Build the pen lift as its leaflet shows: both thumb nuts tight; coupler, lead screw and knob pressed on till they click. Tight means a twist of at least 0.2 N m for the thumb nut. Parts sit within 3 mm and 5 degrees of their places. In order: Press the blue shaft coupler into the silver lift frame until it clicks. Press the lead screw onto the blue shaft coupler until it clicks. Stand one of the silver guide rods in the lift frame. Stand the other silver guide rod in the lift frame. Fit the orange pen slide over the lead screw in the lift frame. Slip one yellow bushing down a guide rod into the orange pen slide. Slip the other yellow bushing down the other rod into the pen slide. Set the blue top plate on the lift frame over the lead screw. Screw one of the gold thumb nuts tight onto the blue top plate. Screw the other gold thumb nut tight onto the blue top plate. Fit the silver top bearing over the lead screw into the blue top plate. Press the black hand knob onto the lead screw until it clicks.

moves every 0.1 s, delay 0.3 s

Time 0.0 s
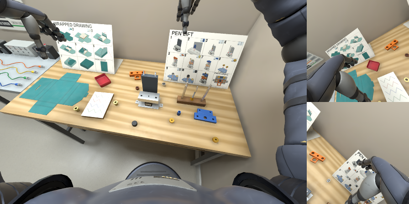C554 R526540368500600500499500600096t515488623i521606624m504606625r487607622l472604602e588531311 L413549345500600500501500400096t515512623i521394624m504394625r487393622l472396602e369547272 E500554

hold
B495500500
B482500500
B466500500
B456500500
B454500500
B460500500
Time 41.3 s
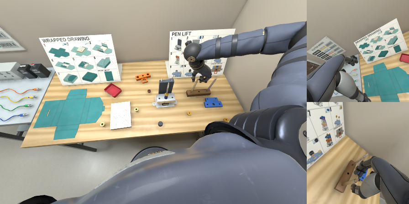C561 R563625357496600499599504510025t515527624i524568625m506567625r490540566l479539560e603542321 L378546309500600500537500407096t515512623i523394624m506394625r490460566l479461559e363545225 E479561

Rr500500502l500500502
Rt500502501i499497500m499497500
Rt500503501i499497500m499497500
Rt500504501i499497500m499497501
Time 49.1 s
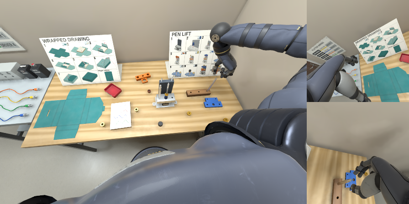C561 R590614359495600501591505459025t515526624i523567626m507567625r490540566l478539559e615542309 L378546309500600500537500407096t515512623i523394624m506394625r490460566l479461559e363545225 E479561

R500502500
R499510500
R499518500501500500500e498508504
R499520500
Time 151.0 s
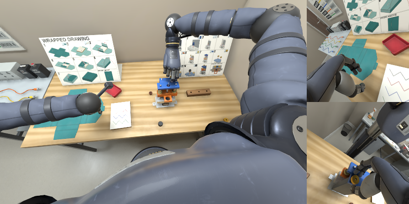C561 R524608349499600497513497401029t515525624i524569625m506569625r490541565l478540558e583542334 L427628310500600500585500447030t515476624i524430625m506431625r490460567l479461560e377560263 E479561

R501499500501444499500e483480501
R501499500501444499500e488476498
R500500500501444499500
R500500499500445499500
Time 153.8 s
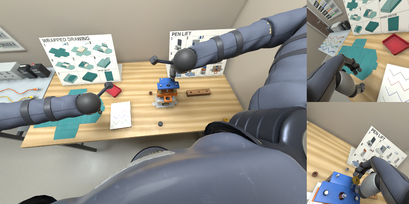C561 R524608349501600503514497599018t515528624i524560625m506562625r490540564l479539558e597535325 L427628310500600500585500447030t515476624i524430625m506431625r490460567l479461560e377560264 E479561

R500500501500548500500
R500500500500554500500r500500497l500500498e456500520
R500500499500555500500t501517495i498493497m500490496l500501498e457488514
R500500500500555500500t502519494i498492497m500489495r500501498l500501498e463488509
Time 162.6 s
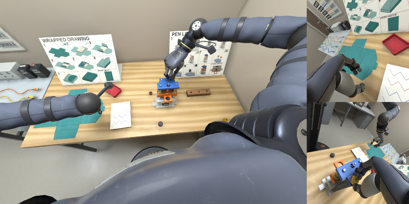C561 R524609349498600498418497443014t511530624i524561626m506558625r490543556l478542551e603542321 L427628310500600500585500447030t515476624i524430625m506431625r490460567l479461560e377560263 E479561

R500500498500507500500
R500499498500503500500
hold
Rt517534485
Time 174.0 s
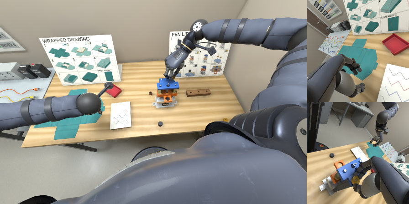C560 R524609349497600498416497445015t510531623i525560625m505561625r490543556l478541551e604542321 L426628310500600500585500447030t515476624i524430625m506431625r490460567l479461560e377560264 E479561

R500499499500511500500
R500500499500513500500
R500499499500512500500t515531487i495485494
R500499500500508500500
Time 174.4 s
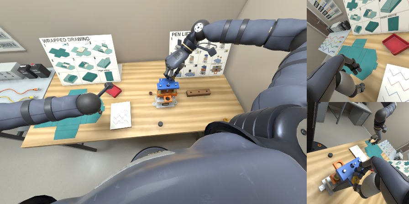C561 R524609349497600499413497450014t510531623i526560625m505560625r490543556l478541551e605542319 L427628310500600500585500447030t515476624i524430625m506431625r490460567l479461560e377560263 E479561

hold
Rt516531487i496482493
hold
R501500498500501500500
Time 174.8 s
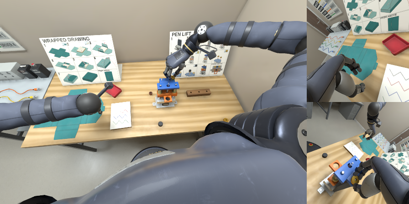C561 R524609349497600499407497463014t511531623i524561625m505559624r490543556l478541551e608543317 L427628310500600500585500447030t515476624i524430625m506431625r490460567l479461560e377560263 E479561

R501500498500505500500
R502500497500509500500
R502500496500510500500
R502500495500510499500t517531487i498481492m500488494
R502500494499506499500i498480491m501491495
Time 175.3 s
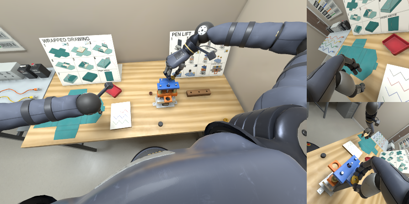C561 R524609349497600499406497467015t511531623i522562625m505558624r490543556l478541551e609543316 L427628310500600500585500447030t515476624i524430625m506431625r490460567l479461560e377560263 E479561

hold
hold
hold
R503493492t511523491i499484494m499494497
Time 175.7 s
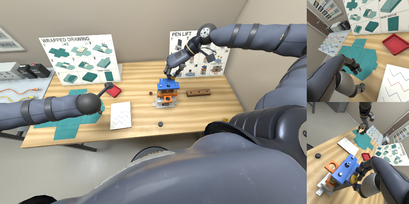C561 R524609349497600500403497478012t512532623i522562625m505555623r490543556l478541551e611543313 L427628309500600500585500447030t515476624i524430625m506431625r490460567l479461560e378560263 E479561

R503486492t504508498i500495498m500498499
R502482492t500499500i500500499m500500499e503493496
R501485495500498500500t495487503i501511503m501508502r500499501l500499501
R500492500500486500500t497484502i501514502m500515502r500499502l500499504
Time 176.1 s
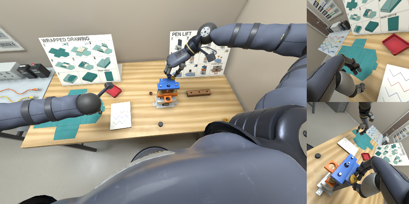C561 R524607349497600500403497478007t515536622i521560624m506555623r490543556l478541551e612543313 L427629309500600500585500447030t515476624i524430625m506431625r490460567l479461560e378560262 E479561

R499499503500472500500t500490501i501508501m500513502r500498506l500499503
R499502503500460499500i501504500r500499504l501499506
R499500501500456499500i501501500m500504501r500497504l501499504
R499499500499471500500i501500500m500502501r500498504l501499504
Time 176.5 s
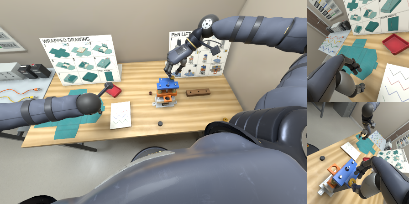C560 R524602349497600499407497463025t514527624i522569625m507564624r490542558l478540553e610541315 L426628310500600501585500447030t515476624i524430625m506431625r490460567l479461560e377560264 E479561

Rl500500502
R501500499500499500500
Rr500501501
R500501500t501500500r500501502
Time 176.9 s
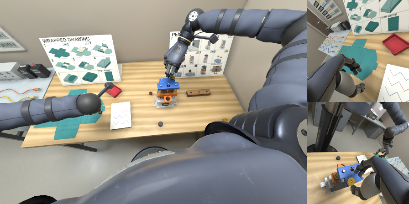C561 R524603349498600497436497424032t514523624i523570625m507570625r490539564l479539559e600540324 L427629310500600500585500447030t515476624i524430625m506431625r490460567l479461560e378560263 E479561

R499506500t501506499i500497499m500497499r500501501
R500512500t500501500i500499500m500499500
R501514500t501507499i500497500m500496499r500500499
R501514500t500498501i500502501m500501501r500500501e496501503
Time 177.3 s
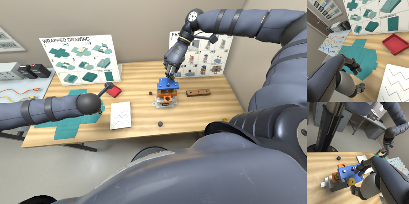C561 R524603349498600498436497424032t515523624i524570625m507570625r490540566l478539559e599540325 L426628310500600500585500447030t515476624i524430625m506431625r490460567l479461560e377560263 E479561

R500509500t500506499i500497499m500497499r500500499l501500499
Rt500497501i500501500m500501501r500500501l501500500
hold
Rt500496501
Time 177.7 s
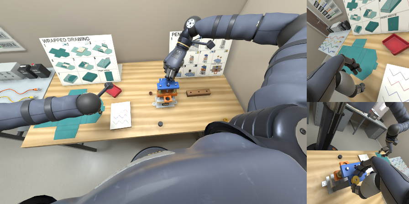C561 R524609349498600498435497424027t515527624i524569625m507568625r490540566l478539559e598541325 L426628310500600500585500447030t515476624i524430625m506431625r490460567l479461560e377560263 E479561

Rt500503500i500497500m500496500
Rt500506500i500496500m500494500
Ri500496500m500494500
Rt499500500i500496500m500494500
Ri500496500m500499499
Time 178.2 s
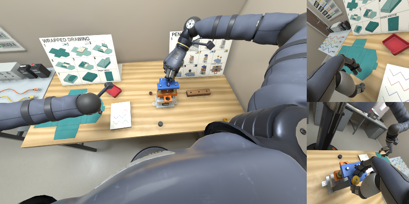C561 R524609349498600498435497424028t515525625i524568625m507568626r490540566l479539559e598541325 L427628310500600500585500447030t515476624i524430625m506431625r490460567l479461560e377560264 E479561

Rt500500499i500495500
Ri500495500
Rt501508498i500498499m499495498r500500499
Rt502520494i498492497m499489496r500500497l500500498
Rt503531488i497487494m499484493
Rt503533487i497484494m499484493r500500497l500500497
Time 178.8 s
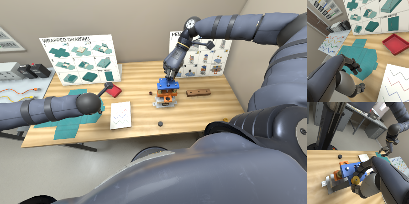C561 R524609349498600498435497424021t515527624i524562626m507564625r490540566l479539559e598541325 L427628310500600500585500447030t515476624i524430625m506431625r490460567l479461560e377560264 E479561

Rt502525491i498488496m500487495r500500497
Rt502522492i499489496m500489495r500500497l501501498
Rr500500497l501501498
Rr500500497l500501498
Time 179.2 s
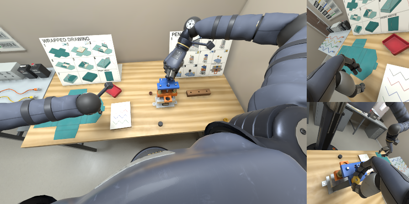C561 R524609349498600498435497424016t515530624i523561625m506562625r490540563l479540557e598541325 L426628310500600500585500447030t515476624i524430625m506431625r490460567l479461560e377560263 E479561

hold
Rr500501497l500500498
R500499500500501500500
R500499500500507500500m500489495l500501498
R500500500500514500500
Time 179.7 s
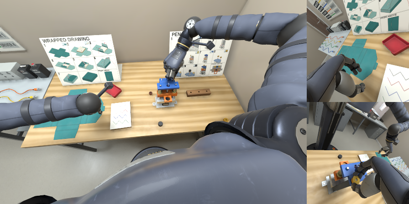C561 R524609349498600498435497424016t515530624i524561625m506562625r490540559l479541554e598541325 L427628310500600500585500447030t515476624i524430625m506431625r490460567l479461560e377560264 E479561

R500499500500518500500r499501499l500501499
R499499501500517500500t504526491i497488496m499486495
R499499501500510500500t506529489i497487495m498484493r499502499
R499499501501504500500t508532487i497486494m498482492
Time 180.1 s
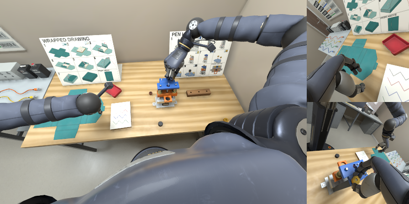C561 R524609349498600498425497434017t513530624i524560625m507562625r491541557l478542552e601541324 L427628310500600500585500447030t515476624i524430625m506431625r490460567l479461560e377560264 E479561

Rt509531487i497485494
Rt510531487
R499499501500501500500
R499500501500506500500
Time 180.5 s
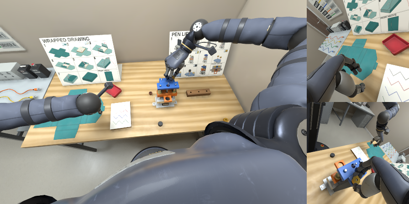C560 R524609349498600498417497444016t511531624i524560625m506563626r490543556l478542551e604542321 L426628310500600500585500447030t515476624i524430625m506431625r490460567l479461560e377560264 E479561

R499500502500510500500
R499499502500512500500
R499499501500512500500t511531487
R499499502500508500500
Rt513531487i495484493
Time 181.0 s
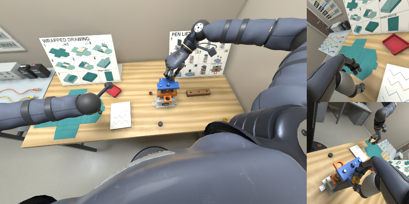C561 R524609349498600498413497451015t511531623i525560625m505562625r490543556l478542551e605542319 L426628310500600500585500447030t515476624i524430625m506431625r490460567l479461560e377560264 E479561

R498499502501501500500
hold
hold
R500500502500506500500
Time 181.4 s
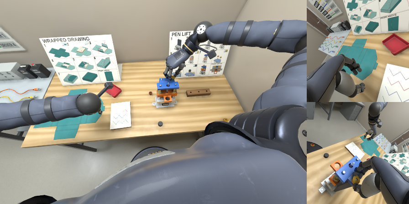C560 R524609349498600498408497461015t512531624i525560625m505562626r490543556l478542551e607542318 L426628310500600501585500447030t515476624i524430625m506431625r490460567l479461560e377560264 E479561

R500500502500511500500
R500500502500513500500
R500500502501512500500
R500500502501508500500
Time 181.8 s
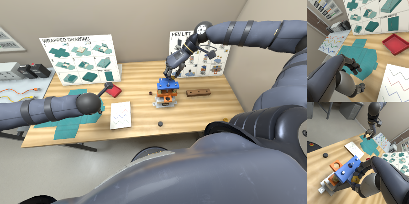C561 R524609349498600499407497464016t517530624i523561625m505561625r490543556l478542551e608542317 L427628310500600500585500447030t515476624i524430625m506431625r490460567l479461560e377560264 E479561

hold
hold
R500500503500505500500
R500500502500509500500
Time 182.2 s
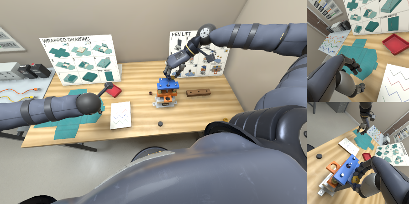C560 R524609349497600500402497479016t514530624i523561625m506561625r490543556l478542551e611543314 L426628310500600501585500447030t515476624i524430625m506431625r490460567l479461560e377560264 E479561

R500500502500511500500
R500500502500510500500
R500500503501507500500
hold
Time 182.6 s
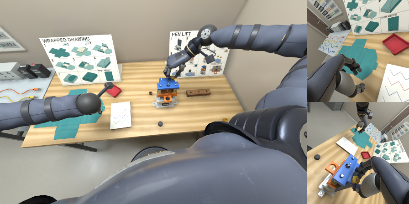C560 R524609349497600499401497485016t514530624i524561625m506561625r490543556l478542551e612543313 L427628310500600501585500447030t515476624i524430625m506431625r490460567l479461560e377560264 E479561

hold
R500500500i497480492m500488493
R500499499500500500500t506525491i498485495m500492496
Rt502509498i499495499m500497499
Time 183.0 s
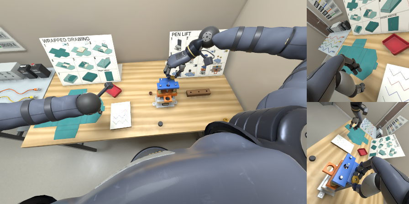C560 R524609350497600500400497495015t514531624i524562625m505559625r490543556l478542551e613543311 L426628310500600500585500447030t515476624i524430625m506431625r490460567l479461560e377560264 E479561

Rt500499500i499501500m500501500
R500500499t500498500i499502500m500502500
Rt500497500i500503500m500503500
Rt500497500i500504500m500504500
Rt501492500i500508500m500512500r500498504l501498502
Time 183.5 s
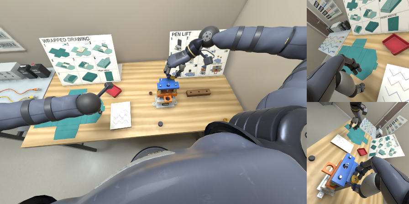C561 R524609350497600500400497495017t514529624i524563626m505559625r490543556l478542551e613543311 L426628310500600500585500447030t515476624i524430625m506431625r490460567l479461560e377560263 E479561

Rt501494500i500505500r500499504l500499503
R501498499t501497500i500503500m501507501r500498507l501498506
R506490497500497500500l500499504
R513482494500492500500r500500504l500500503
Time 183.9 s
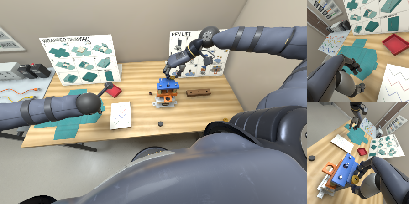C561 R524609349497600500400497495028t514525624i523569626m505565625r490542557l478541552e613543311 L426628310500600500585500447030t515476624i524430625m506431625r490460567l479461560e377560264 E479561

R527486487500484500500r500500502l500500502
R540497480499477500500r500500502
R544505478499473501500
R545510479499473501500r500500501l501500501
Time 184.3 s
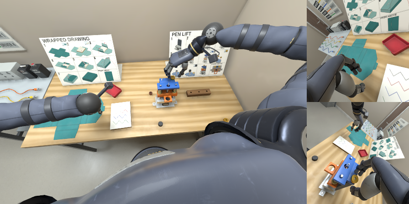C561 R527605348497600500401497489036t515521624i523572626m506572626r490540564l478540557e616543309 L427628310500600500585500447030t515476624i524430625m506431625r490460567l479461560e377560263 E479561

R544517479499473500500
R543523478499473499500
R543528478499473499500
R544531478499472500500
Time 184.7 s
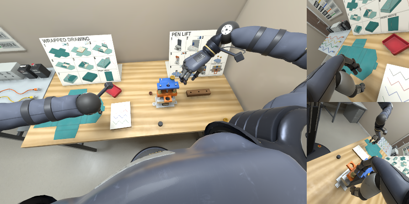C561 R545606339496600499412496453036t515521624i523572626m506572626r490540565l478539559e622548299 L426628310500600500585500447030t515476624i524430625m506431625r490460567l479461560e377560264 E479561

R544532479499472500500
R544532479499473499500
R544531478499473499500
R544530478499473499500
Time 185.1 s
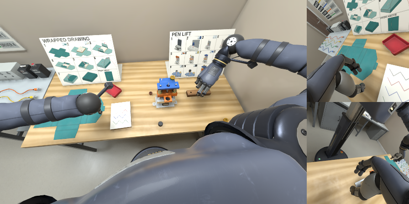C561 R565617329496600497438495421036t515521624i523572626m506572626r490540566l479540559e625550294 L427628310500600500585500447030t515476624i524430625m506431625r490460567l479461560e377560264 E479561

R544529478499473499500
R544527478499473499500
R544525478500472499500
R542524479500474499500
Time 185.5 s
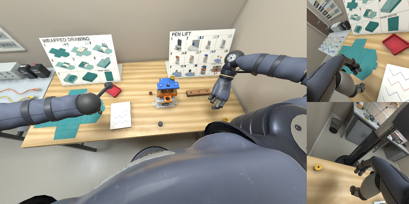C561 R584631320498600495475494403036t515521624i523572626m506572626r490540566l479540559e627552289 L426628310500600500585500447030t515476624i524430625m506431625r490460567l479461560e377560263 E479561

R532523484499480499500
R521522489499487499500
R510513495500493499500
R503504499
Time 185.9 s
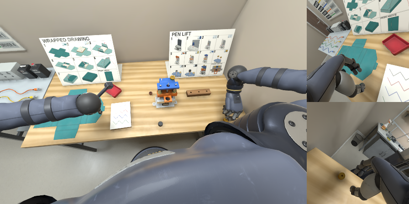C561 R601641312500600494511494401036t515521624i523572626m506572626r490540566l479540559e629552283 L426628310500600500585500447030t515476624i524430625m506431625r490460567l479461560e377560263 E479561

hold
hold
R500509499
R499518500
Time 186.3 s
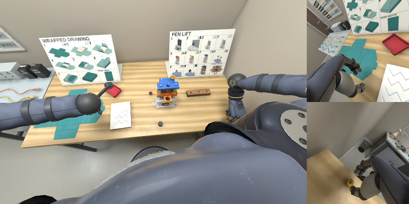C561 R609648308502600493528493404036t515521624i523572626m506572626r490540566l479540559e629552284 L426628310500600500585500447030t515476624i524430625m506431625r490460567l479461560e377560263 E479561

R499520501
R500517500
R500510500
hold
